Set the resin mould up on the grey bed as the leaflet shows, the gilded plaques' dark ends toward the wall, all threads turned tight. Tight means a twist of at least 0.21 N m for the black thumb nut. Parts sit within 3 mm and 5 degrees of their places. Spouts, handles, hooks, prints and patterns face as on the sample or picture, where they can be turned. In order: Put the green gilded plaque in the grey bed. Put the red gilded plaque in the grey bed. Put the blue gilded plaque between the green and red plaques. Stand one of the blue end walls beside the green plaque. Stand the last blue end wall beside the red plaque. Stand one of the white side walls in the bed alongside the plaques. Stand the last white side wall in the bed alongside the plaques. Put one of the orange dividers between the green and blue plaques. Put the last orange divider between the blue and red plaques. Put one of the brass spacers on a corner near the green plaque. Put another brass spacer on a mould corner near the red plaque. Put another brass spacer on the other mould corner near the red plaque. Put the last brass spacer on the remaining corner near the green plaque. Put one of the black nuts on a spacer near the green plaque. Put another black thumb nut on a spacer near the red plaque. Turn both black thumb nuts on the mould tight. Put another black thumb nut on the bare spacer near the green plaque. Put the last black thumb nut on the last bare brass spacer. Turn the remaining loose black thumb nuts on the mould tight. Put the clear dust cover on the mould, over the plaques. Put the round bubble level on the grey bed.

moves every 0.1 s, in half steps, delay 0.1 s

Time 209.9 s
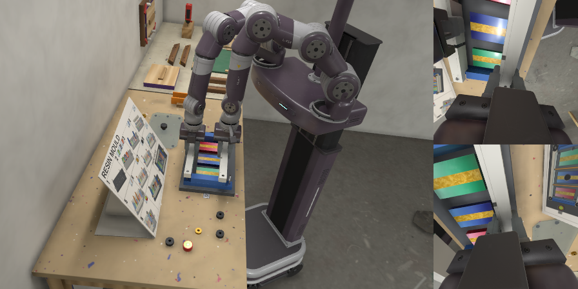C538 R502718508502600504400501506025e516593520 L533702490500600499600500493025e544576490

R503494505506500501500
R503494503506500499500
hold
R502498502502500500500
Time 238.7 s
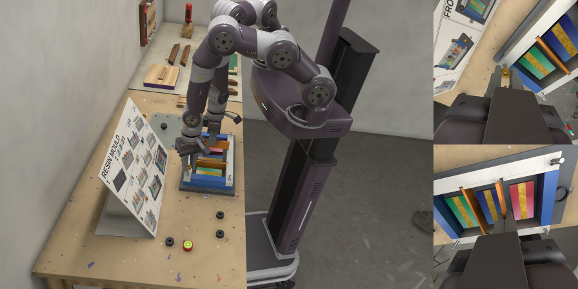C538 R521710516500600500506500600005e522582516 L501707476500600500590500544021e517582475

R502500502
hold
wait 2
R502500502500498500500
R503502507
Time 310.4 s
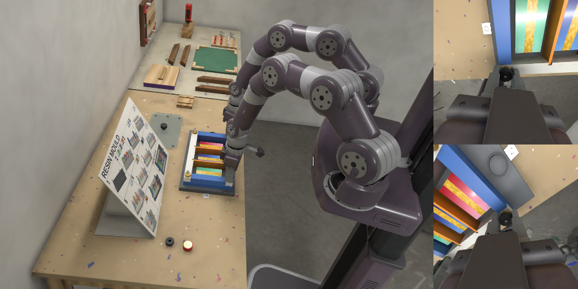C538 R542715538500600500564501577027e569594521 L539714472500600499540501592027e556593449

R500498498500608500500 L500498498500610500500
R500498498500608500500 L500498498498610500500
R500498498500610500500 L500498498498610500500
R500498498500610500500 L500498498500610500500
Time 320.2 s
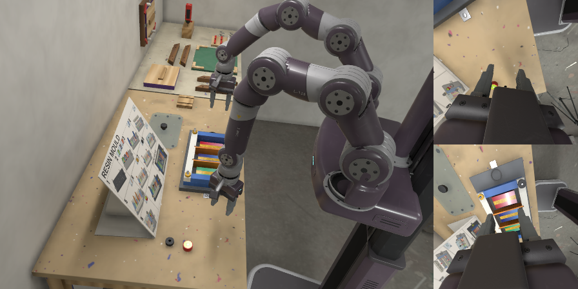C538 R525678534500600500598500482050e571572511 L529706426500600500583501444049e541580420

L481524408500422500500
L479522409500424502500e488526424
Re498500500 L479520408500424500500e492524421
L481516406500424500500e490520422
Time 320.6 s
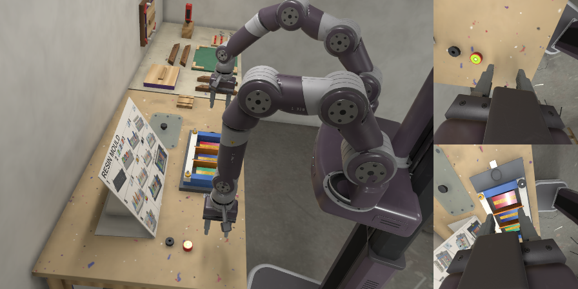C538 R525679534500600500598500482050e571573510 L525712407500600500600500499049e536585405

Re495496503 L479514406500424502500e494520421
R502502498e498502502 L481518406500426500500e502526425
L483514417500434500500
L486512430500444502500
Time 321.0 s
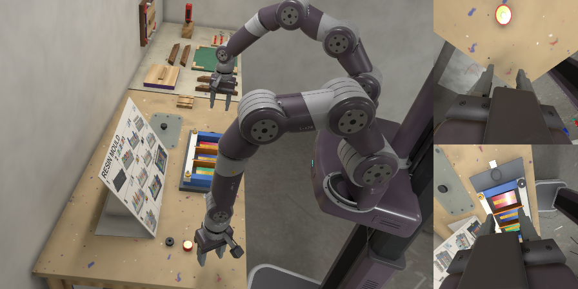C538 R525678534500600500598500482050e570572511 L521715387500600500585500553049e535590387

L492510451498460502500
L494506470498476500500
L497502485500488500500
hold
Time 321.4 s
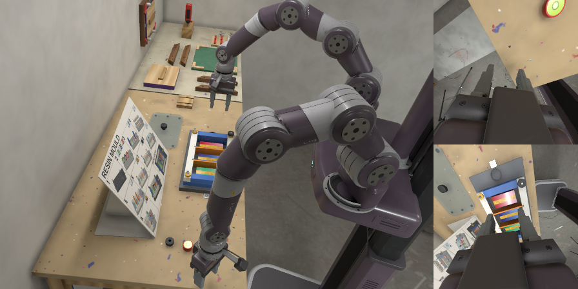C538 R525678533500600500598500482050e570572511 L519718376500600500563500577049e534593379

hold
hold
hold
hold
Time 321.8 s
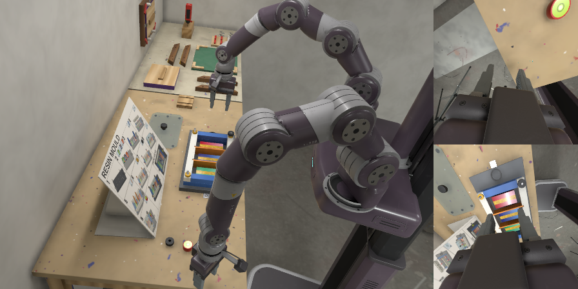C538 R525678533500600500598500482050e570572511 L519718375500600500562500578049e535593378

R502498502 L502500502
hold
hold
hold
B502499501
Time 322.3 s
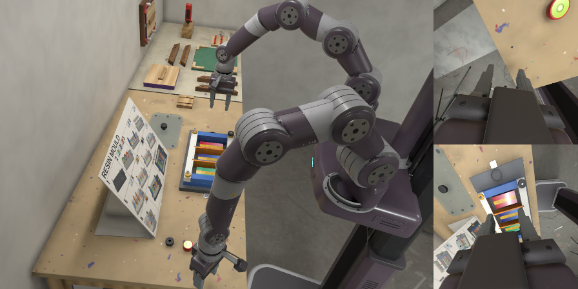C538 R525678534500600500598500482050e570572511 L519718376500600500562500578049e534593378

B507494505
B516487510
B525479516
B533473521
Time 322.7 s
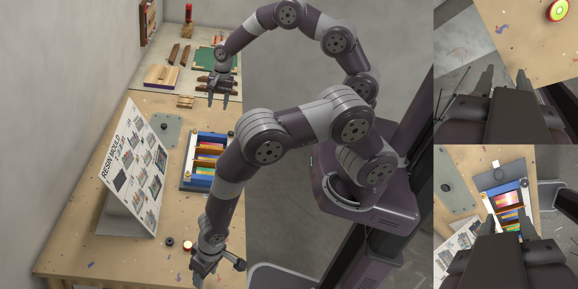C538 R522678535500600501599500483050e567572514 L518718377500600501561500579049e533593381

B540468526
B545464529
B548461531
B550460532
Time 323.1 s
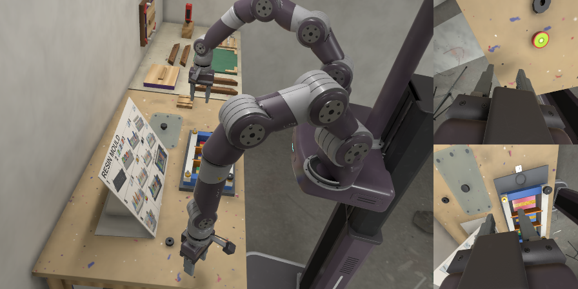C538 R502678546500600500600500491050e549572527 L510718388500600500555500584049e525593392

B551460533
B550461532
B547463530
B543466527
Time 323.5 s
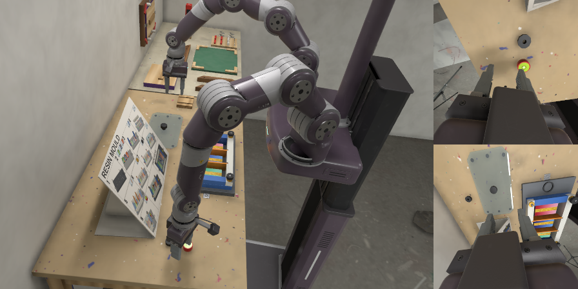C538 R476678556500600500600500501050e524572542 L499718399500600500546500589049e514593405

B537471524
B529477519
L505498497 B520483513
B511490508
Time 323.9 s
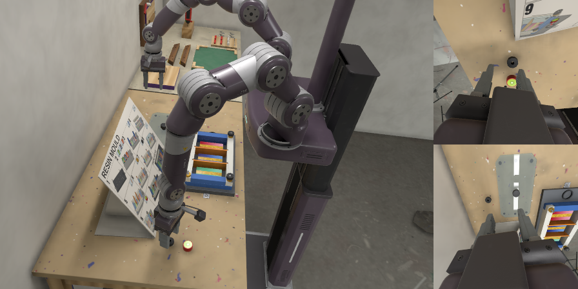C538 R455679562501600500600499508050e505572551 L490718408500600500540500592049e505593414

R507496495
hold
hold
hold
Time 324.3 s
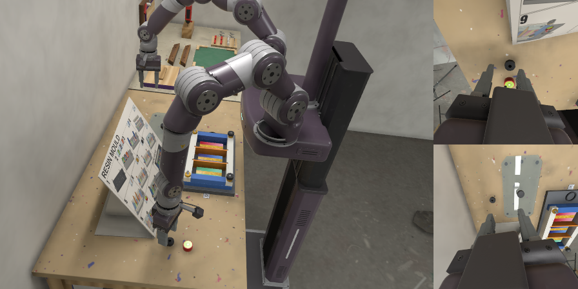C538 R452678563500600500600500509050e502571553 L489718409500600500538500592049e503593416

hold
hold
hold
hold
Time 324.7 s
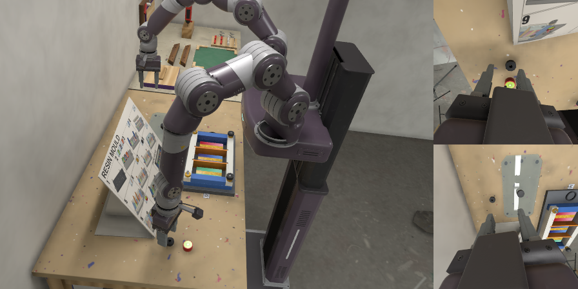C538 R452679563501600500600499509050e502572553 L488718409500600500538500592049e503593416

hold
hold
R496510499500492500500 L505508507
R491524496500482500500 L508518512500498500500
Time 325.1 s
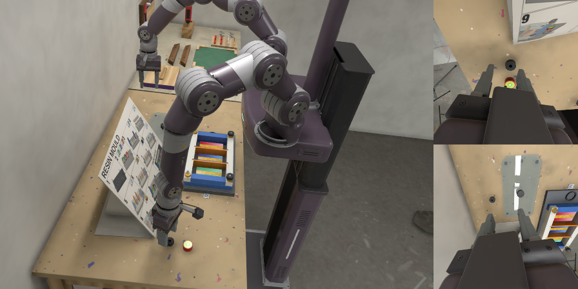C538 R452678562500600500600500509050e502572553 L489718409500600500538500592049e503593416

R482546490500466500500 L511522515
R472566486500450500500 L510520512500498500500
R465586482500436500500 L507512508
R461600481500426502500
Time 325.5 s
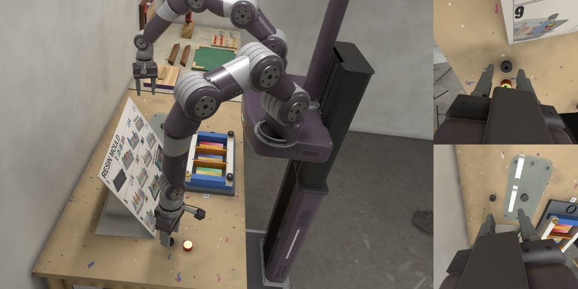C538 R448688560501600500594499533050e497581552 L491723411500600500537500593049e502597417

R459604479500420502500
R461602479500422502500
R468592485500430502500
R480578490500444502500
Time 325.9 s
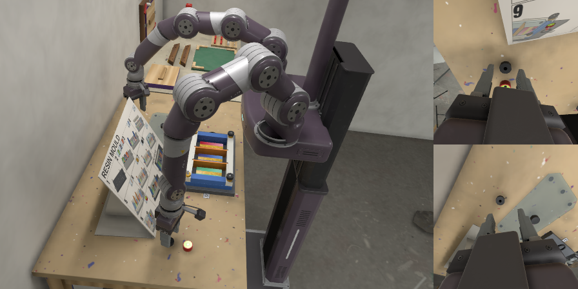C538 R439711556501600500561499579050e489605550 L491723412500600500537500593049e502597417

R491556494500466502500
R498534498500486502500
R500516500500496502500
hold
